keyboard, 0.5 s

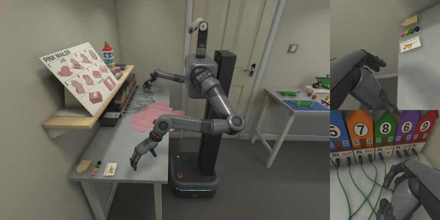R -195 687 1583, -14 88 -46, -78 18 60, 11, tips 17 27 108, 26 66 109, 6 44 75, -13 40 67. L -105 625 568, 1 100 -1, 89 0 46, 96, tips 17 13 122, 29 -106 123, 6 -107 125, -18 -107 121. Base. Camera 743, 0 51 86, 100 0 0

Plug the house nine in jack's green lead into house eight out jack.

R> d23 f1 s43 q20 j2
